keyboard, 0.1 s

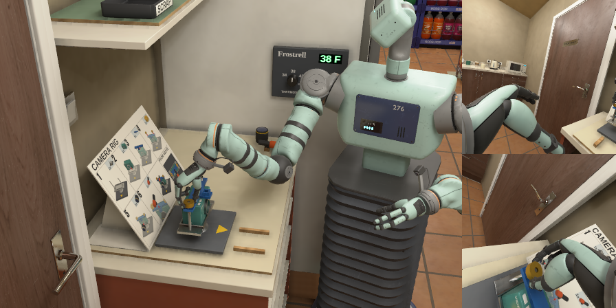R -123 793 1186, 0 100 0, -94 0 -33, 12, tips 5 22 105, 20 56 105, 5 38 60. L 368 769 1078, -87 45 19, 33 25 91, 81, tips 13 10 103, 18 -89 104, 3 -89 105. Base. Camera 952, 0 48 88, 100 1 0

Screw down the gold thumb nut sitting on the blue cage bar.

R> x1 thumb -2 -5 1 index 1 5 1
